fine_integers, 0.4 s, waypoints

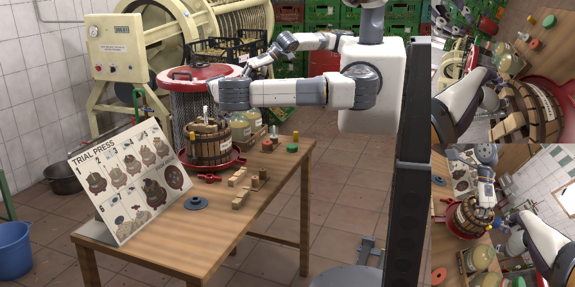R 508 -215 1088, 34 0 -94, 76 59 28, 32, tips 15 23 125, 24 70 125, 7 70 125, -10 40 66, -22 39 59. L 597 -74 967, 36 -11 -93, 16 99 -5, 19, tips 14 -31 124, 24 -65 125, 7 -65 125, -10 -43 56, -22 -41 51. Base. Camera 25 1417 1530, 35 -86 -38, -93 -35 -7
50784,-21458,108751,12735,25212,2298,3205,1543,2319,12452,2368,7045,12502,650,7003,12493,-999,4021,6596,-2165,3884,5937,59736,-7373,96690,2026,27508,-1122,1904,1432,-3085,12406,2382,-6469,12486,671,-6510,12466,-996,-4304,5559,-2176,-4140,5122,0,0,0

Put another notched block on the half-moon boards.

50796,-21425,108779,12734,25212,2297,3247,1557,2317,12454,2366,7040,12504,648,6996,12497,-1006,4019,6548,-2074,3892,5865,59748,-7438,96476,2041,27560,-1110,2377,1448,-2729,12425,2380,-6799,12509,630,-6814,12467,-1008,-4328,5516,-2099,-4053,5197,9,17,1
